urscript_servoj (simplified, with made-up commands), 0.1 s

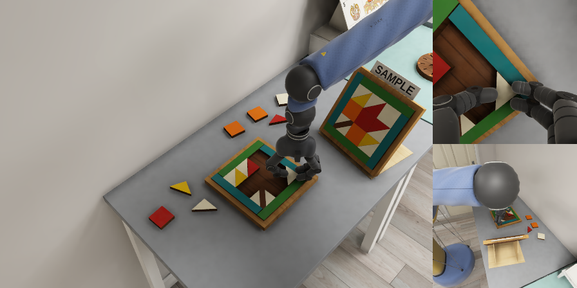R joints 103 39 -119 118 -67 -1 -60, 653 -195 28, 0 1 -100, -70 -72 -1, 21, tips 0 -23 159, 15 20 160, -15 20 160. Torso joints 714. Base. Camera 203 460 1045, 52 -43 -74, -68 -73 -6
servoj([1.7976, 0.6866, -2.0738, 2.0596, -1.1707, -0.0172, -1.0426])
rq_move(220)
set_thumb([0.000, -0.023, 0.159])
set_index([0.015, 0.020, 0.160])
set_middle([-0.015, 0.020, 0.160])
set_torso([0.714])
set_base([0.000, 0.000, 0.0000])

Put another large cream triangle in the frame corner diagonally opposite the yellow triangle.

rq_move(223)
set_thumb([0.000, -0.024, 0.159])
set_index([0.015, 0.019, 0.160])
set_middle([-0.015, 0.019, 0.160])
set_base([0.000, 0.000, -0.0002])
